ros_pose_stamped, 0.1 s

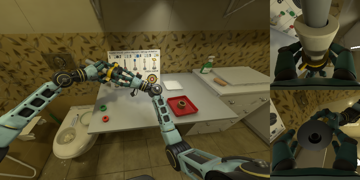R 588 -16 1044, 49 83 27, -86 42 29, 100, tips 19 -59 131, 19 58 132, -19 58 131, -19 -58 132. L 621 38 1060, 55 -81 -22, -2 -28 96, 42, tips 18 30 130, 19 -28 131, -19 -44 131, -19 44 131. Base. Head -11 41. Camera 137 -16 1322, 73 -15 -66, -20 -98 0
right_pose: {position: {x: 0.5875, y: -0.0158, z: 1.0439}, orientation: {x: -0.216, y: 0.566, z: 0.493, w: 0.624}}
right_gripper: {position: 0.1004}
right_thumb: {thumb_x: 0.0190, thumb_y: -0.0586, thumb_z: 0.1311}
right_index: {index_x: 0.0186, index_y: 0.0580, index_z: 0.1316}
right_middle: {middle_x: -0.0186, middle_y: 0.0580, middle_z: 0.1311}
right_ring: {ring_x: -0.0186, ring_y: -0.0585, ring_z: 0.1315}
left_pose: {position: {x: 0.6207, y: 0.0384, z: 1.0598}, orientation: {x: 0.764, y: 0.163, z: 0.234, w: 0.579}}
left_gripper: {position: 0.0425}
left_thumb: {thumb_x: 0.0183, thumb_y: 0.0304, thumb_z: 0.1304}
left_index: {index_x: 0.0186, index_y: -0.0283, index_z: 0.1307}
left_middle: {middle_x: -0.0186, middle_y: -0.0435, middle_z: 0.1308}
left_ring: {ring_x: -0.0186, ring_y: 0.0436, ring_z: 0.1311}
base: {forward: 0.0000, left: 0.0000, turn_left: 0.000}
head: {pan: -0.200, tilt: 0.721}

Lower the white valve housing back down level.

right_pose: {position: {x: 0.5875, y: -0.0158, z: 1.0440}, orientation: {x: -0.388, y: 0.465, z: 0.265, w: 0.750}}
right_gripper: {position: 0.1005}
right_thumb: {thumb_x: 0.0190, thumb_y: -0.0591, thumb_z: 0.1312}
right_index: {index_x: 0.0186, index_y: 0.0579, index_z: 0.1316}
right_middle: {middle_x: -0.0186, middle_y: 0.0586, middle_z: 0.1312}
right_ring: {ring_x: -0.0186, ring_y: -0.0581, ring_z: 0.1316}
left_pose: {position: {x: 0.6201, y: 0.0395, z: 1.0607}, orientation: {x: 0.773, y: 0.173, z: 0.227, w: 0.566}}
left_gripper: {position: 0.0278}
left_thumb: {thumb_x: 0.0191, thumb_y: 0.0145, thumb_z: 0.1265}
left_index: {index_x: 0.0196, index_y: -0.0004, index_z: 0.1208}
left_middle: {middle_x: -0.0176, middle_y: -0.0015, middle_z: 0.1198}
left_ring: {ring_x: -0.0176, ring_y: 0.0008, ring_z: 0.1200}
base: {forward: 0.0000, left: -0.0001, turn_left: 0.000}
